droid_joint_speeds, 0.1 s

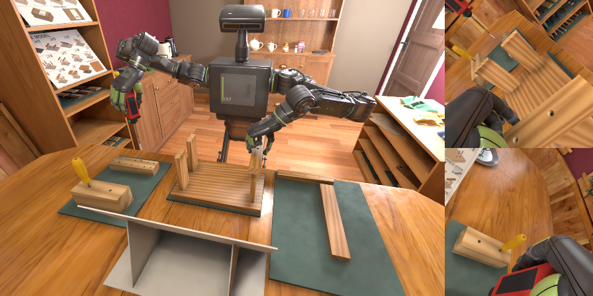R joints 138 62 -111 116 81 -94 63, 440 -323 1093, -4 -16 -99, 95 -31 1, 36, tips 16 21 124, 21 72 125, 4 72 125, -12 71 121, -27 86 110. L joints 85 52 -71 107 110 -73 -37, 429 134 975, 7 0 -100, 0 100 0, 23, tips 16 -20 124, 15 -71 125, 7 -45 63, -10 -43 56, -22 -42 51. Torso joints 347. Base. Camera 1055 164 1397, -81 -20 -56, -24 97 0

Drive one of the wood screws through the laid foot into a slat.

[0.18, -0.45, 0.24, -0.39, 0.42, -0.09, -0.25, 0.78, 0.000, 0.000, 0.000, 0.000, 0.000, 0.000, 0.000, 0.000, 0.000, 0.000, 0.000, 0.000, 0.000, 0.000, 0.000, 0.20, 0.03, 0.10, -0.01, 0.12, -0.14, 0.15, 0.69, 0.000, 0.000, 0.000, 0.000, -0.016, 0.001, 0.000, 0.000, 0.030, 0.000, 0.001, 0.020, 0.001, 0.015, 0.031, 0.002, 0.000, 0.000, 0.00]
